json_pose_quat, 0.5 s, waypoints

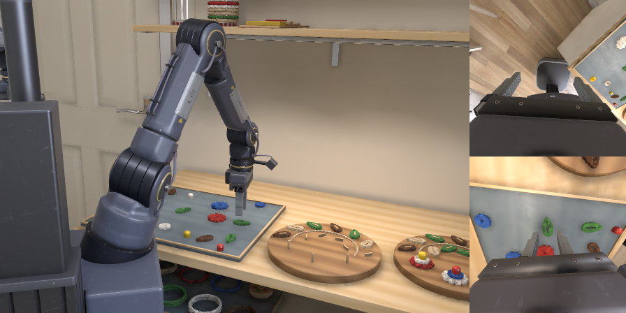R 271 -487 58, 0 0 -100, -90 43 0, 36. L 431 112 291, 0 0 -100, 0 -100 0, 110. Base. Camera -940 -178 582, 93 -22 -28, -23 -97 2
{"right": {"position": [0.271, -0.487, 0.058], "rotation": [0.001, 0.534, -0.845, -0.001], "gripper": 0.036}, "left": {"position": [0.431, 0.112, 0.291], "rotation": [0.001, -1.000, 0.000, 0.001], "gripper": 0.110}, "base": [0.000, 0.000, 0.000]}

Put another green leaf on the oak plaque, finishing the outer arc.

{"right": {"position": [0.271, -0.487, 0.024]}, "left": {"rotation": [0.000, -1.000, 0.000, 0.000]}}
